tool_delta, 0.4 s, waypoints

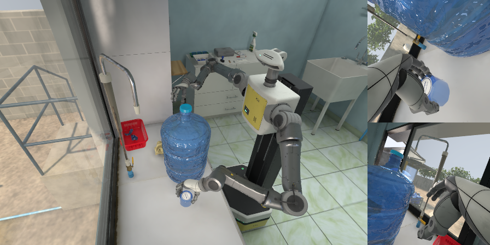R -35 691 1112, -16 73 -67, -56 -62 -55, 80, tips 11 2 134, 26 99 135, 7 98 135, -11 43 72. L 15 962 590, -25 95 -18, 83 12 -54, 66, tips 12 -9 134, 26 -89 135, 6 -92 135, -11 -87 131. Camera 1044, 0 61 79, 100 0 0

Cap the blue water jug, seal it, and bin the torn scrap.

R468475515499486517478t502512500i500490500m500488500r500500501 L472477413502501506485t500487499i499507500m500504499r500502500
